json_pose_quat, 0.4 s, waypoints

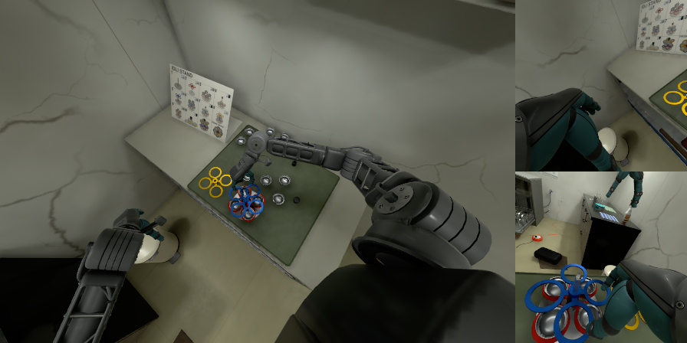R 438 -232 963, -22 8 -97, 42 91 -2, 42, tips 15 8 124, 15 86 126, 7 44 74, -10 40 66. L 526 102 1107, 0 0 -100, -100 0 0, 96, tips 15 12 123, 21 -106 124, 4 -106 125, -13 -107 122. Base. Camera 201 -48 1673, 29 -35 -89, -76 -65 0
{"right": {"position": [0.438, -0.232, 0.963], "rotation": [0.118, -0.215, -0.969, -0.017], "gripper": 0.042, "thumb": [0.015, 0.008, 0.124], "index": [0.015, 0.086, 0.126], "middle": [0.007, 0.044, 0.074], "ring": [-0.010, 0.040, 0.066]}, "left": {"position": [0.526, 0.102, 1.107], "rotation": [0.000, 0.707, -0.707, 0.000], "gripper": 0.096, "thumb": [0.015, 0.012, 0.123], "index": [0.021, -0.106, 0.124], "middle": [0.004, -0.106, 0.125], "ring": [-0.013, -0.107, 0.122]}, "base": [0.000, 0.000, 0.000]}

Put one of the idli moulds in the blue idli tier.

{"right": {"position": [0.489, -0.304, 0.912], "rotation": [0.008, -0.348, -0.937, -0.002], "gripper": 0.043, "ring": [-0.010, 0.041, 0.065]}, "left": {"position": [0.527, 0.102, 1.107]}}
